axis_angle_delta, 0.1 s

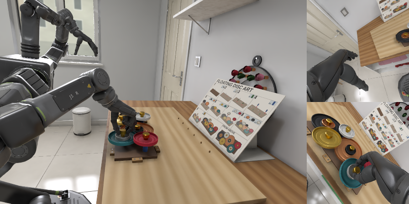R 336 -332 87, 0 0 -100, 99 13 0, 18, tips 15 31 124, 24 64 125, 6 64 125, -10 43 56, -22 42 51. L 279 248 348, 0 0 -100, -100 0 0, 96, tips 15 12 123, 21 -106 124, 4 -106 125, -13 -107 122, -28 -104 102. Base. Camera 158 -883 372, 46 84 -27, 89 -46 7

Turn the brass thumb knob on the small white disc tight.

right position: 0.1 -0.1 0.1; rotation: -0.07 0.01 -1.00 0.7; gripper: 0.3; thumb: 0.2 2.0 -0.6; index: -0.2 -1.0 -0.3; middle: 0.0 -1.0 -0.4; ring: 0.0 -0.1 0.0; little: 0.1 0.0 0.0
left position: 0.0 0.0 0.0
base: 0.0 0.0 0.0
